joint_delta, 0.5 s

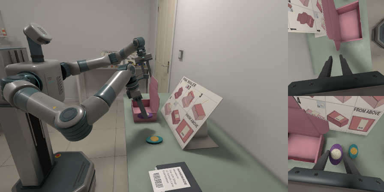R joints 80 38 -61 103 -112 101 51, 697 -211 924, 38 3 -93, 10 -100 0, 56. L joints 100 27 -71 78 -98 102 -36, 746 169 1049, 30 -6 -95, -95 -9 -29, 30. Torso joints 560. Base. Camera 638 -937 1303, 7 93 -35, 100 -6 3

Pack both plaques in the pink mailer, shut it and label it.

R550354422448490492611490 L498502500505499498503500 T502 B500500500
